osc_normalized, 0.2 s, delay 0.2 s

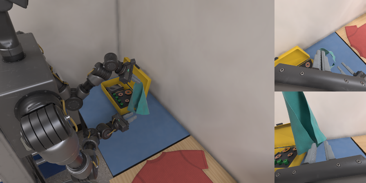R 519 35 170, 98 15 -9, 15 -99 0, 24. L 584 95 373, 68 -20 -71, -60 -72 -36, 1. Base. Camera 88 -672 1072, 41 64 -65, 85 -52 3

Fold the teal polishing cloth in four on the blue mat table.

[0.069, 0.011, -0.001, 0.000, 0.000, 0.000, 0.56, 0.000, 0.000, 0.000, 0.000, 0.000, 0.000, 1.00, 0.000, 0.000, 0.000]
